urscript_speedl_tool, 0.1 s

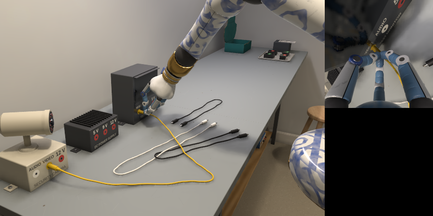R -51 399 1017, -51 82 27, 73 58 -37, 0, tips 0 -2 144, 6 7 147, -7 7 146. Base. Camera 455, 0 36 93, 100 -1 0

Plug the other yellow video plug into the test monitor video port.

speedl(in_tool([0.007, 0.027, -0.009, -0.06, 0.02, 0.01]), a=5)
rq_move(210)
set_thumb([0.000, 0.000, 0.000])
set_index([0.000, 0.000, 0.000])
set_middle([0.000, 0.000, 0.000])
set_base([0.000, 0.000, 0.00])
